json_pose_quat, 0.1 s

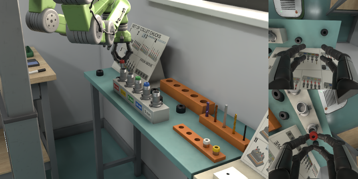R 428 225 166, 0 0 -100, -93 37 0, 17, tips 18 -15 146, 18 18 146, -18 5 145, -18 -5 145. L 441 423 187, 1 0 -100, 0 100 0, 42, tips 18 29 146, 18 -29 147, -18 -29 146, -18 29 146. Base. Camera -199 -1179 655, 41 83 -39, 89 -45 -1
{"right": {"position": [0.428, 0.225, 0.166], "rotation": [0.000, -0.559, 0.829, -0.002], "gripper": 0.017, "thumb": [0.018, -0.015, 0.146], "index": [0.018, 0.018, 0.146], "middle": [-0.018, 0.005, 0.145], "ring": [-0.018, -0.005, 0.145]}, "left": {"position": [0.441, 0.423, 0.187], "rotation": [0.004, -0.002, 1.000, -0.002], "gripper": 0.042, "thumb": [0.018, 0.029, 0.146], "index": [0.018, -0.029, 0.147], "middle": [-0.018, -0.029, 0.146], "ring": [-0.018, 0.029, 0.146]}, "base": [0.000, 0.000, 0.000]}

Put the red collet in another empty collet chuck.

{"right": {"position": [0.430, 0.224, 0.158], "gripper": 0.003, "thumb": [0.018, -0.002, 0.140], "index": [0.018, -0.001, 0.138], "middle": [-0.018, -0.012, 0.136], "ring": [-0.018, 0.012, 0.136]}, "left": {"thumb": [0.019, 0.030, 0.147], "middle": [-0.018, -0.028, 0.146]}}
